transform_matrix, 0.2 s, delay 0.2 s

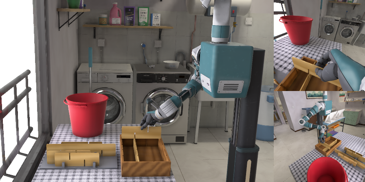R 321 -365 874, 52 -8 -85, 1 -99 11, 0, tips 17 43 122, 22 57 124, 5 56 123, -10 38 59, -21 37 55. Base. Camera 567 1438 1502, -11 -97 -23, -99 11 2
matrix: 0.852 0.010 0.523 0.321 0.064 -0.994 -0.084 -0.365 0.519 0.105 -0.848 0.874; gripper: 0.000; thumb: 0.017 0.043 0.122; index: 0.022 0.057 0.124; middle: 0.005 0.056 0.123; ring: -0.010 0.038 0.059; little: -0.021 0.037 0.055
base: 0.000 0.000 0.000

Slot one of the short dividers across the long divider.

matrix: 0.852 0.009 0.523 0.320 0.063 -0.994 -0.085 -0.365 0.519 0.105 -0.848 0.866; thumb: 0.018 0.059 0.115; index: 0.021 0.048 0.121; middle: 0.005 0.049 0.120; little: -0.020 0.038 0.055
